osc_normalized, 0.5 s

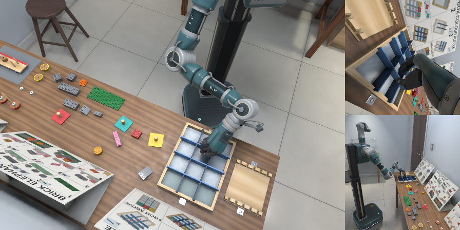R 518 -223 48, -25 -44 -86, 92 -38 -7, 16, tips 15 32 124, 23 65 126, 6 61 125, -10 40 66, -21 39 59. Base. Camera 816 -410 901, -46 7 -89, 9 100 3

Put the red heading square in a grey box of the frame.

[0.002, -0.002, 0.256, 0.000, 0.000, 0.000, 0.70, 0.000, 0.000, 0.000, 0.003, -0.011, -0.003, 0.000, 0.000, 0.000, 0.000, 0.000, 0.000, 0.000, 0.000, 0.000, 0.000, 0.000, 0.000]
